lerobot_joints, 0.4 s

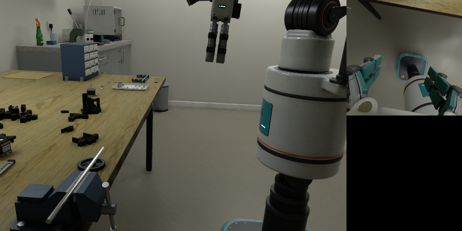R joints -35 2 139 -3 88 40, 349 205 288, 6 -3 -100, -9 -100 2, 107. Torso joints 146. Camera 415 1008 362, 5 -95 -30, -100 -7 4
{"j1.pos": -34.9, "j2.pos": 2.3, "j3.pos": 138.9, "j4.pos": -3.2, "j5.pos": 88.2, "j6.pos": 40.1, "grip.pos": 89, "t1.pos": 146.5}

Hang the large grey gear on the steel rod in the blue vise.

{"j1.pos": -29.5, "j2.pos": 17.8, "j3.pos": 152.5, "j4.pos": -9.2, "j5.pos": 84.4, "j6.pos": 43.0, "grip.pos": 82, "t1.pos": 146.5}
